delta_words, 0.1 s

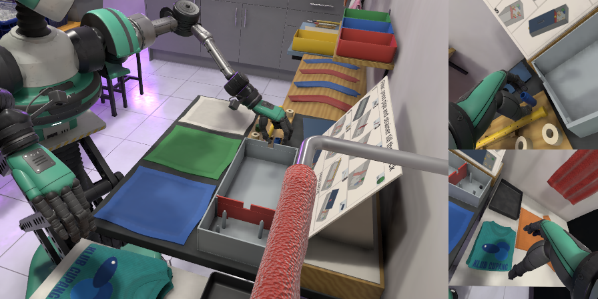R -263 466 458, -1 100 0, 84 1 -55, 96, tips 15 -12 123, 21 106 124, 4 106 125, -13 107 122, -28 104 102. L 197 615 957, 24 97 -9, -92 26 31, 34, tips 15 -23 124, 24 -71 125, 6 -71 125, -10 -40 66, -21 -39 60. Base. Camera 664, 3 57 82, 100 -4 0

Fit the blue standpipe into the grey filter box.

R right 0 L left 1 down 3 close 4t500497500i500501500m500502500r500500500l500500500 B500500500
